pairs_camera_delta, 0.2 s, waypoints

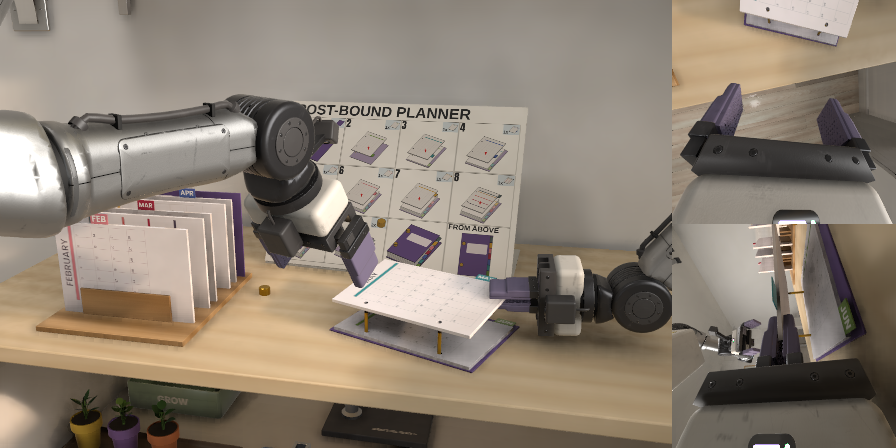R 216 93 930, -98 0 21, 8 92 38, 4. L -14 37 760, 31 68 66, 82 16 -55, 94. Base. Camera 1184, -1 -96 -29

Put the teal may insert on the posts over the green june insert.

R: position x=+1 y=+2 z=+1 rotation rx=+0.0 ry=+0.0 rz=+0.2 grip=-4 | L: position x=+0 y=+0 z=+0 | base forward=+0 left=+0 turn_left=+0.0
